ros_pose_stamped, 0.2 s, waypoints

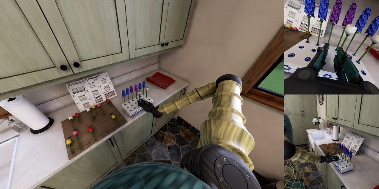R 703 -391 109, 97 13 -21, 13 -99 0, 26. Base. Camera 121 -48 769, 65 -41 -64, -53 -85 0
pose: {position: {x: 0.7031, y: -0.3914, z: 0.1089}, orientation: {x: -0.775, y: -0.050, z: -0.628, w: 0.042}}
gripper: {position: 0.0260}
base: {forward: 0.0000, left: 0.0000, turn_left: 0.000}

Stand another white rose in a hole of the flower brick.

pose: {position: {x: 0.6979, y: -0.3404, z: 0.1094}, orientation: {x: -0.820, y: -0.053, z: -0.569, w: 0.037}}
gripper: {position: 0.0310}
